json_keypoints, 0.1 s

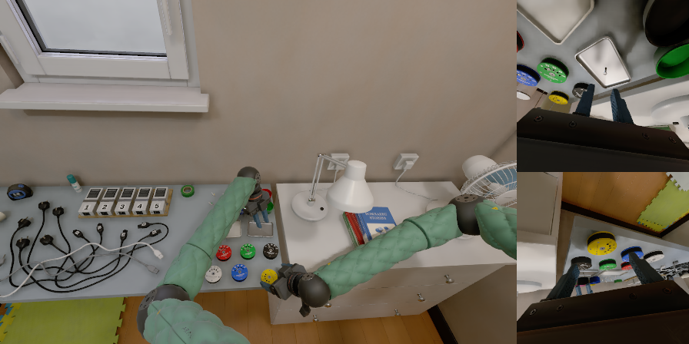R 511 236 863, 52 38 -77, -59 81 0, 90. L 728 259 865, -35 -29 -89, 64 -77 0, 30. Camera 166 377 1719, 70 -10 -70, -8 -99 7
{"right": {"points": [449.0, 190.8, 954.5, 543.9, 191.8, 862.7, 479.1, 280.5, 862.5]}, "left": {"points": [769.8, 293.6, 972.1, 744.0, 239.6, 865.1, 711.8, 277.9, 865.2]}}

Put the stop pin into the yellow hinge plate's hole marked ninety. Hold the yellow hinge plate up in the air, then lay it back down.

{"right": {"points": [451.8, 193.0, 950.2, 541.5, 201.6, 858.3, 486.1, 276.0, 858.1]}, "left": {"points": [770.8, 294.5, 969.3, 742.1, 243.9, 862.4, 715.7, 275.3, 862.5]}}
